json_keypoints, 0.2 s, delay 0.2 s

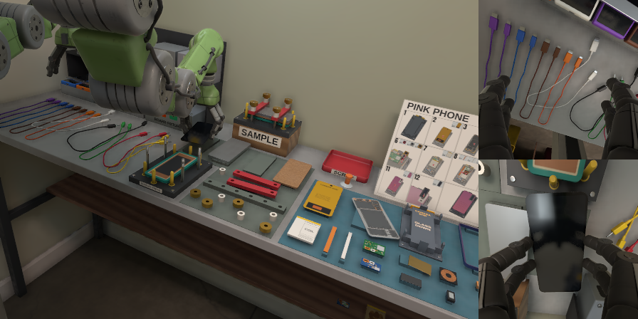R 598 29 62, 1 0 -100, -31 95 0, 67, tips 18 -41 147, 18 42 146, -18 42 147, -18 -41 146. L 497 480 145, 0 0 -100, 50 -87 0, 126, tips 18 74 147, 18 -74 147, -18 -74 147, -18 74 147. Base. Camera -201 -565 498, 77 43 -46, 54 -84 11
{"right": {"points": [597.2, 28.7, 182.2, 612.0, -12.8, 62.4, 584.6, 70.2, 62.1], "thumb": [18.4, -41.4, 146.5], "index": [18.4, 42.1, 146.5], "middle": [-18.4, 42.5, 146.6], "ring": [-18.4, -41.0, 146.5]}, "left": {"points": [497.2, 480.2, 264.9, 533.2, 416.6, 145.0, 460.6, 543.4, 144.9], "thumb": [18.4, 74.0, 146.6], "index": [18.4, -74.1, 146.5], "middle": [-18.4, -74.1, 146.5], "ring": [-18.4, 74.1, 146.5]}, "base": [0.0, 0.0, 0.000]}

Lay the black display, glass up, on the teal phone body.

{"right": {"points": [506.5, 6.0, 224.9, 515.1, -29.8, 105.0, 499.5, 41.3, 104.8], "thumb": [18.4, -29.1, 145.0], "index": [18.4, 24.3, 144.3], "middle": [-18.4, 24.7, 144.4], "ring": [-18.4, -23.6, 144.4]}, "left": {"points": [496.3, 479.9, 265.6, 532.4, 416.4, 145.6, 459.9, 543.2, 145.6]}}
